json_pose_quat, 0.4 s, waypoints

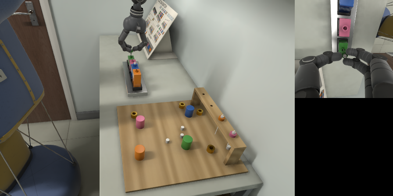R 592 333 109, -13 4 -99, -95 -28 11, 5, tips 0 -16 158, 15 14 161, -15 8 160. Base. Camera 739 -587 531, -4 78 -62, 99 9 5
{"arm": {"position": [0.592, 0.333, 0.109], "rotation": [0.023, 0.796, -0.601, -0.064], "gripper": 0.005, "thumb": [0.000, -0.016, 0.158], "index": [0.015, 0.014, 0.161], "middle": [-0.015, 0.008, 0.160]}, "base": [0.000, 0.000, 0.000]}

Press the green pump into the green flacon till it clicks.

{"arm": {"position": [0.592, 0.333, 0.077], "rotation": [0.023, 0.796, -0.601, -0.063], "gripper": 0.000, "thumb": [0.000, -0.013, 0.157], "index": [0.015, 0.008, 0.157]}}
